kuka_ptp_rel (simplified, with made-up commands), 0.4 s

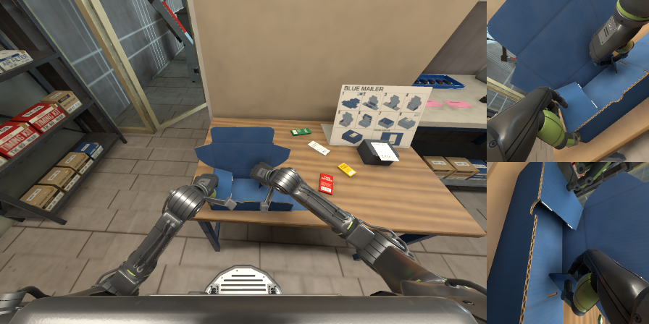R joints 27 27 -49 108 16 -65 -7, 484 -81 39, 37 -25 -89, 58 81 1, 0, tips 17 37 105, 19 51 108, 6 45 62, -11 43 56, -22 42 51. L joints 7 19 -33 132 -3 -89 31, 393 107 87, 12 0 -99, -99 12 -12, 36, tips 15 -13 125, 13 -84 125, 6 -44 64, -9 -41 57, -21 -41 52. Torso joints 459. Base. Head 0 50. Camera 94 0 624, 64 0 -76, 0 -100 0

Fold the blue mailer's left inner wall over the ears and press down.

R: PTP_REL {A1 -0.03, A2 0.01, A3 -0.01, A4 0.09, A5 -0.06, A6 -0.06, A7 0.04}
L: PTP_REL {A1 1.27, A2 -0.56, A3 0.84, A4 -2.25, A5 2.61, A6 -1.47, A7 -0.85}
L: GRIP(31.4)
L: SET_thumb({thumb_x -0.6, thumb_y 0.6, thumb_z 0.1})
L: SET_index({index_x -0.5, index_y -2.2, index_z -0.5})
L: SET_middle({middle_x 0.0, middle_y -0.7, middle_z 3.1})
L: SET_ring({ring_x -1.1, ring_y -1.2, ring_z 2.0})
L: SET_little({little_x -0.4, little_y -0.3, little_z 0.5})
